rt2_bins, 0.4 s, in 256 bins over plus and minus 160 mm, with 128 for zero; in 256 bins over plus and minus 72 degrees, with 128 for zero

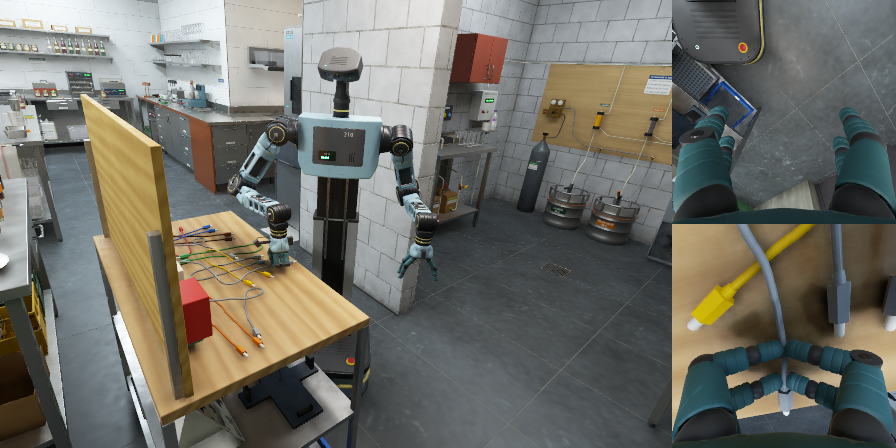R 328 -190 847, 1 -2 -100, -89 -45 0, 0, tips 19 -8 109, 19 8 109, -19 9 109, -19 -8 109. L 272 340 834, 0 0 -100, 0 100 0, 112, tips 19 66 131, 19 -66 131, -19 -66 131, -19 66 131. Base. Camera 1507 61 1540, -92 -3 -39, -6 100 5

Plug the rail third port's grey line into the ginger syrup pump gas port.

0 123 90 186 129 129 98 255 128 127 129 128 129 130 128 129 129 128 127 129 128 128 128 128 128 128 0 128 128 128 128 128 128 128 128 128 128 128 128 128 128 128
